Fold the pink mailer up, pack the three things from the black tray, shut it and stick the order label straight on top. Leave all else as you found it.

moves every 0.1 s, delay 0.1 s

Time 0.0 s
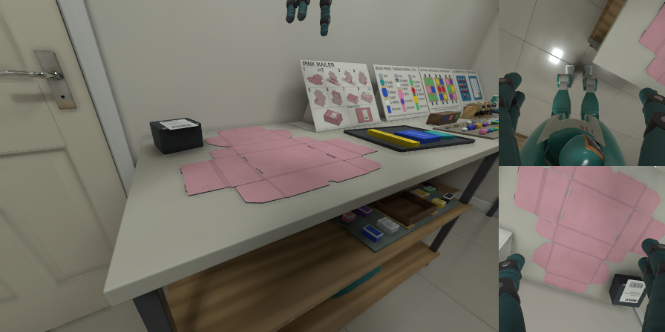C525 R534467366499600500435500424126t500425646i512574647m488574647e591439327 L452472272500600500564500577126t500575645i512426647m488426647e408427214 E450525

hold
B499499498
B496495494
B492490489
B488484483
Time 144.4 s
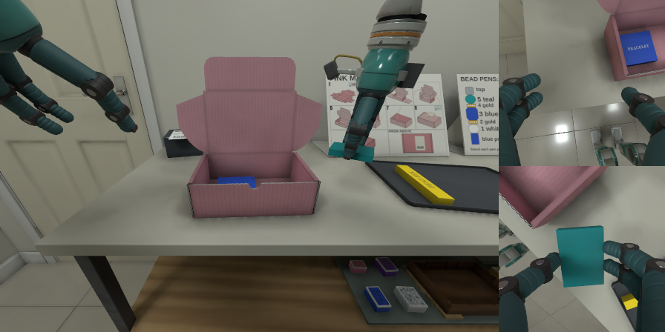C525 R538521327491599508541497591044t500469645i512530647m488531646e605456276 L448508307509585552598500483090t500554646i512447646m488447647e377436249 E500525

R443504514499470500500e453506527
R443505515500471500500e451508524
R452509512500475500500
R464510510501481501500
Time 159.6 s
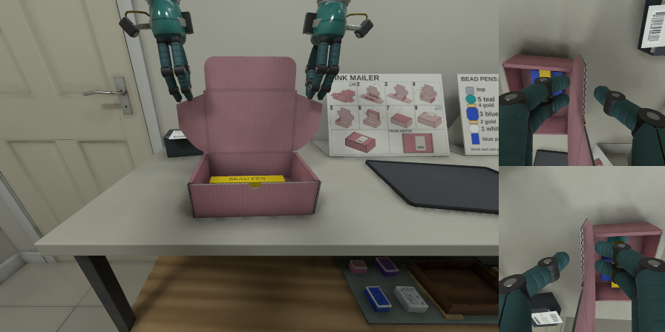C525 R535504357492599507501507400023t500479645i512520647m488520646e576449287 L465506353507599508489493599022t500520646i512481647m488481646e421447285 E500525

R499513499t500505500i500495500m500496500 L501513499t500495500i500505500m500505500
R499507499t500505500i500495500m500496500 L500507500t500495500i500505500m500505500
R500504499t500505500i500495500m500496500 L500504500t500495500i500505500
Rt500505500i500495500m500496500 Lt500495500i500505500m500505500
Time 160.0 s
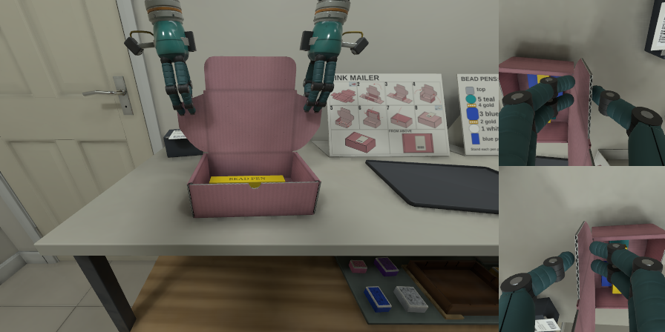C525 R534508357491599507501507400013t500485645i512514647m488516646e577451287 L465509353507599508489493599011t500514646i512487647m488486646e420449286 E500525

Rt500505500i500495500m500496500 Lt500495500i500505500m500505500
R500500500t500505500i500495500m500496500 Lt500495500i500505500m500505500
R500500500500501500500t500505500i500495500m500495500 L501501499500498500500t500495500i500505500m500505500
R500500497500506500500t500505500i500495500m500495500 L501500497500494500500t500500499i500505500m500505500
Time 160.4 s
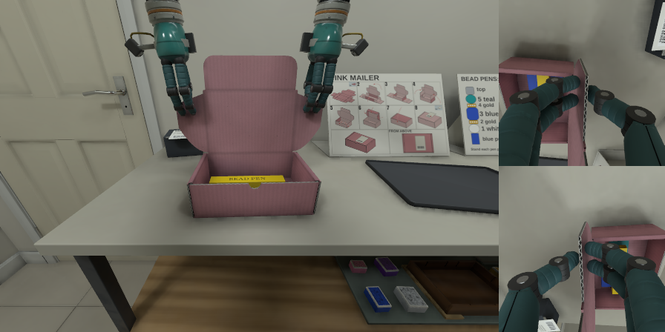C525 R534508357491599507501507400003t500490645i512510647m488512646e577451287 L465510353507599508489493599002t500510646i512491647m488490647e420449286 E500525

R499500494499513499500i500499500m500495500 L501500494499488500500t500498499i500501499m500501499
R498500491499521499500t500505497i500496498m500497498e505492497 L502500491499480500500t500490495i500506497m500506497
R497501488499527500500t500513493i500490495m500491495e507490496 L504500488499473500500t500481491i500512494m500511494
R496501486499531501500t500520488i500485492m500485492 L506499487499470499500t500478488i500515493m500515493
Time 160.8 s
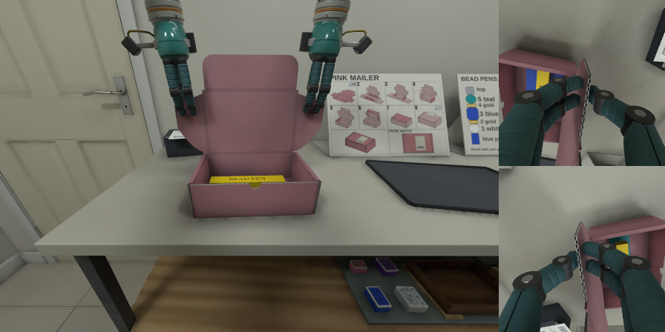C525 R534508354494600508477506403000t500492646i512507646m488511647e579448286 L466510350505600509466494594000t500509645i512494646m488491646e418447285 E500525

R494500486500533502500t500520488m500483492 L507499487499468498500i500513493m500516492
R492501486500533504500i500487494 L509500487499467496500
R490501486500533506500i500488494 L511500488500467494500
R489501488501533507500m500485493 L512500489501468493500
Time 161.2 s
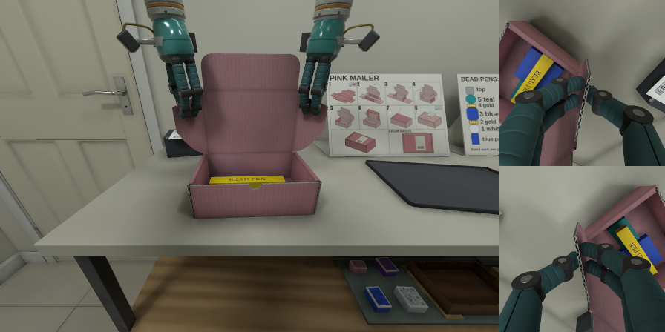C525 R532509347495599510429503429000t500493645i512506645m488508646e584446284 L468510344504599510422497563000t500508645i512495645m488492646e416444283 E500525

R488501489501533508500t500520489m500487494 L512500490502468493500e495491496
R487502490502533509500 L512501492502468492500e495491495
R488502492503531509500 L512501493503469491500
R489502494503528509500 L512501495503472490500t500480489i500515493m500513494
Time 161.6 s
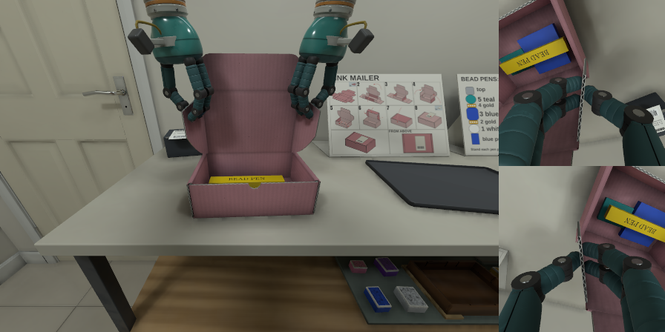C525 R529509343490598515406496466000t500493645i512507646m488508645e588444282 L472511340508598516403504525000t500508645i512494646m488493646e413441281 E500525

R490502494503523509500 L510501495504477492500
R492503494506516507500 L508502495506484494500
R495504493509509504500 L506502493509491496500
R497506490511503503500 L504504490512497498500
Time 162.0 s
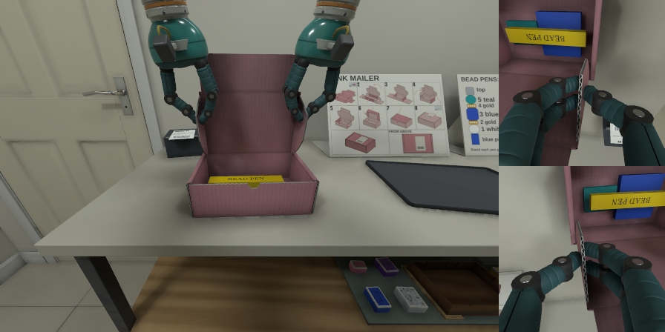C525 R526511341486596525401487496000t500493645i512507646m488508645e592442280 L475512338511596526401513495000t500508645i512493646m488494646e410439279 E500525

R498506488512500502500 L506507487512501500500e489503496
R498506490510499501500 L511509486508504500500e486533503
R498504494507499501500i500485493 L508506492506503500500i500517491m500511494e482561506
R497503496506499501500 L497501499507499499500e482566501
